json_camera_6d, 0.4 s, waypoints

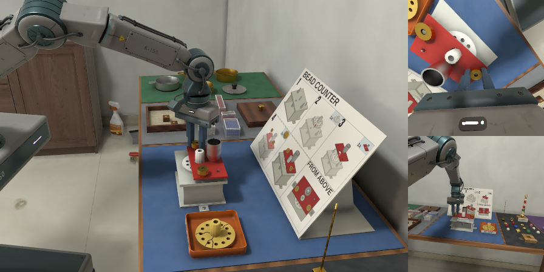R -21 20 1048, -2 87 49, -84 -28 47, 25. Camera 636, 2 -87 -49
{"arm": {"position": [-0.021, 0.020, 1.048], "rotation": [-0.550, 0.403, -0.731, -0.835, -0.285, 0.471], "gripper": 0.025}}

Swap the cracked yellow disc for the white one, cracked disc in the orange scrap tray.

{"arm": {"position": [-0.020, 0.020, 1.048], "rotation": [-0.998, 0.013, -0.065, -0.063, -0.491, 0.869], "gripper": 0.015}}
